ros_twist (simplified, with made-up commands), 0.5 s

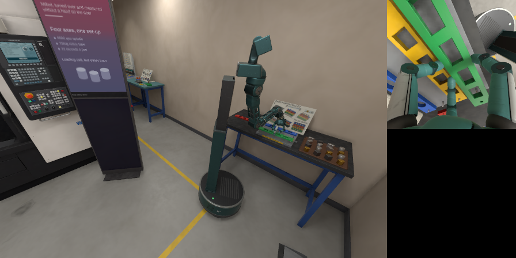R 437 221 68, -2 -2 -100, -100 1 2, 52, tips 0 -26 149, 44 26 153, -22 13 149. Base. Camera -118 -1165 775, -19 84 -50, 97 24 4

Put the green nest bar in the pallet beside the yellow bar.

twist: {linear: {x: 0.001, y: -0.002, z: -0.019}, angular: {x: -0.05, y: 0.03, z: 0.02}}
gripper: {position: 0.037}
thumb: {thumb_x: 0.000, thumb_y: 0.000, thumb_z: 0.000}
index: {index_x: 0.000, index_y: 0.000, index_z: 0.000}
middle: {middle_x: 0.000, middle_y: 0.000, middle_z: 0.000}
cmd_vel: {linear: {x: 0.000, y: 0.000}, angular: {z: 0.000}}
